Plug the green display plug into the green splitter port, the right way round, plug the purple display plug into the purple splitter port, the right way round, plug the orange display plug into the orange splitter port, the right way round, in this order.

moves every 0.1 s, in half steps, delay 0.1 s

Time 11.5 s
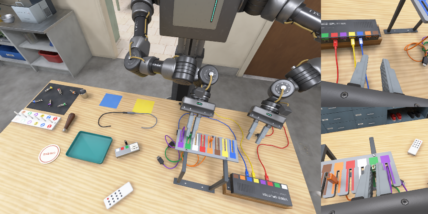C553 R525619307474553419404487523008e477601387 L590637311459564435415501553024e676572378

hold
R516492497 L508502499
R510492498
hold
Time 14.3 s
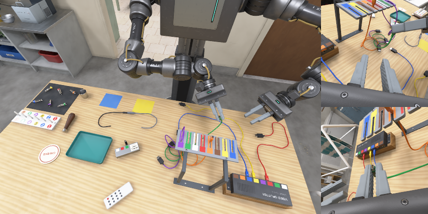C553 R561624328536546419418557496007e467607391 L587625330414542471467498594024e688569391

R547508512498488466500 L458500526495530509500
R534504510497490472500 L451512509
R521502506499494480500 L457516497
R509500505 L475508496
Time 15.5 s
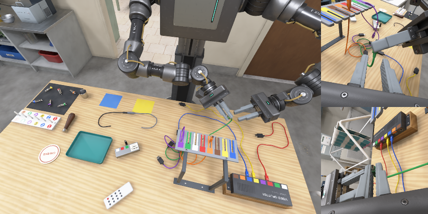C553 R570626330552535422434574489007e466609392 L577627334409537484483500599024e683572385

L479506496502500500500
L471510495
L473510495
L479508498
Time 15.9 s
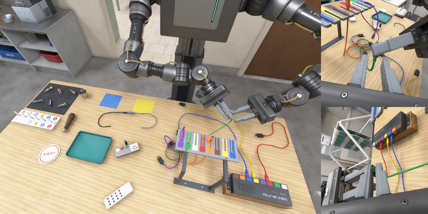C553 R570626330552535422434574489007e466609392 L573628333409538485483499599024e680574382

L486506498
L492504499
hold
L498500500
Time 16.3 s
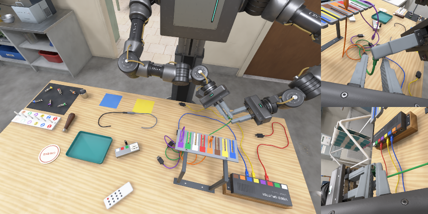C553 R570626330552535422434574489007e466609392 L571629332409538485483499599024e679575381

L498498500500500500476
hold
hold
hold
L500500500
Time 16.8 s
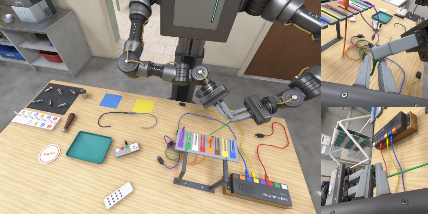C553 R570626330552535422434574489007e466609392 L570629332409538485483499599010e679575381

hold
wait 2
R500500502498498500513
hold
hold
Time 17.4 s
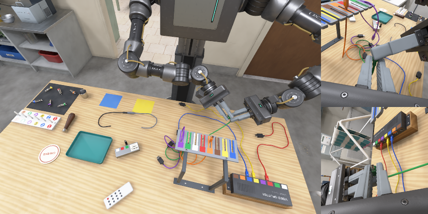C553 R570626330553535423434574489017e466609392 L570629332409538484483499598010e679575381

hold
R493496509
R482488523
R459488535497500507503 L504502497502496498500
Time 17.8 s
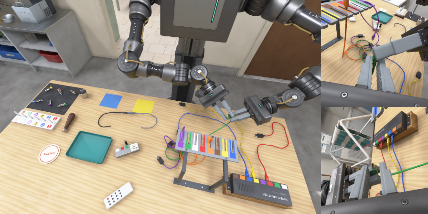C553 R569625332553535423434574488020e464609393 L571629332409538485483499599010e679575381

R434498538493500517500 L511506492503490495500
R418512530488500526506 L523512482508482490500
R412522517485500533500 L534518472512474488500
R412528509484498537503 L543520466516468485500
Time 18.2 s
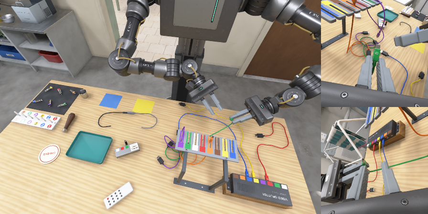C553 R557626338548537421425565484026e455607394 L573631330412542479475496597010e679575382

R414530507486498537500e442468506 L547522465515466483500
R414528507486498537504 L547522465515466481500e507480503
R414528507484500537500 L547524465515466481500
R414528507484500535503 L545522466515466483500
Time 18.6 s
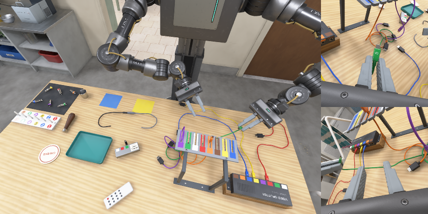C553 R540631339540540417412542478033e443601396 L582635323423554465453490588010e681572383

R414530509484500535500 L547524465515466483500
R414528507484498535503 L547522465515466483500
R414528507484498537500 L547522467517466481500
R422524505485500533500 L547522467517466481500
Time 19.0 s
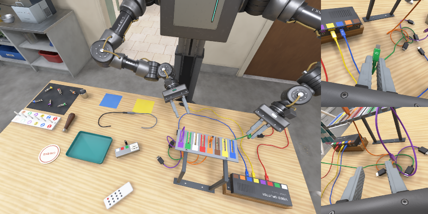C553 R523637341531539413405518474039e435599399 L591640317439566456433488574010e681570382

R438520507488500526500 L547522469517466481500
R462512503493500517500e490504510 L547522469515466483500
R482506501e496498501 L549522469515466483500
L550524471515466481500
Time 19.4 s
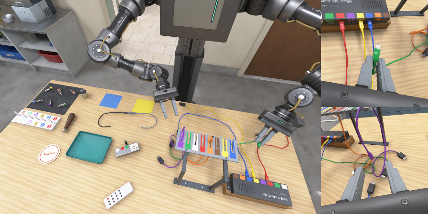C553 R512640342525537411404500473039e430600404 L601644311458577452417489555010e678568379

L548522471517466481500
L547522469517466481500
L546522464515466481500e454488459
L534532449513470483500
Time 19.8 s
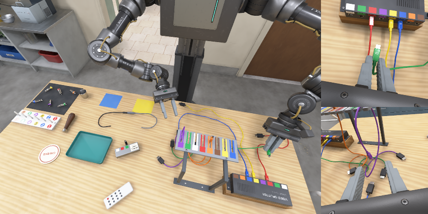C553 R512641342525537411404500473039e430600403 L612649304481587454405496531010e670567371

L516544428510478488500
L500552421
L493548434502496498500
L491538457
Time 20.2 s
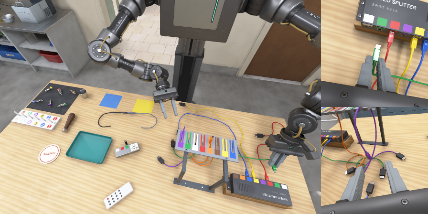C553 R512641342525537411404500473039e430600403 L613657291490590458402500521010e660569364

L494524475
L498514488
hold
hold
